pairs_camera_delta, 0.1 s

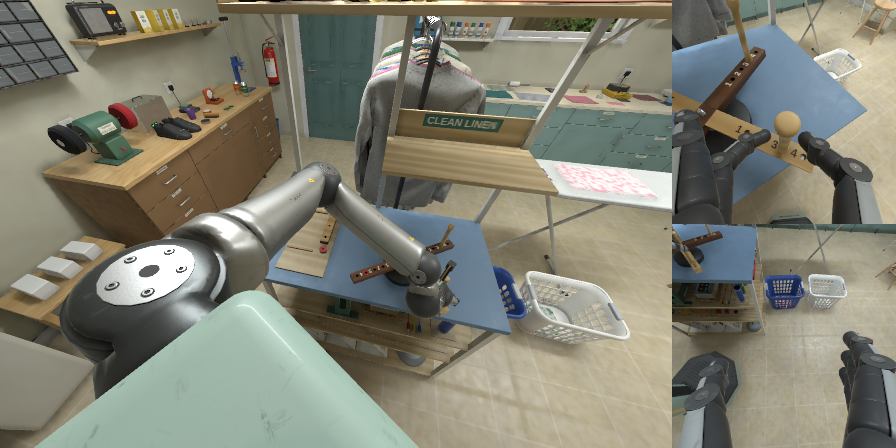R 597 498 119, 22 5 97, 97 7 -23, 126, tips 0 -75 145, 23 74 147, 0 74 147, -23 74 147. L 320 192 687, 54 11 83, 66 55 -50, 30, tips 0 25 145, 23 -96 135, 0 -23 147, -23 -97 134. Base. Head 42 46. Camera 1615, 0 -70 -72

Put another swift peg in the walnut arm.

R: position x=+0 y=+0 z=+0 rotation rx=+0.0 ry=+0.1 rz=-0.1 | L: position x=-10 y=+1 z=-13 thumb thumb_x=+0 thumb_y=+0 thumb_z=+0 index index_x=+0 index_y=-7 index_z=-6 middle middle_x=+0 middle_y=+0 middle_z=+0 ring ring_x=+0 ring_y=-4 ring_z=-3 | base forward=+0 left=+0 turn_left=+0.0 | head pan=-0.1 tilt=+0.0
